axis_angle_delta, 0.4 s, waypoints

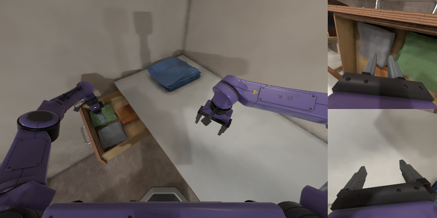R 401 -198 962, 0 0 -100, 56 83 0, 94. L 554 384 777, -36 -25 -90, 73 53 -44, 32. Base. Head 0 52. Camera 126 0 1427, 62 0 -78, 0 -100 0

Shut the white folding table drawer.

right position: 0.0 0.0 0.0
left position: -0.8 1.4 3.8; rotation: -0.66 0.75 0.00 0.2
base: 0.0 0.0 0.0
head: 0.1 0.0
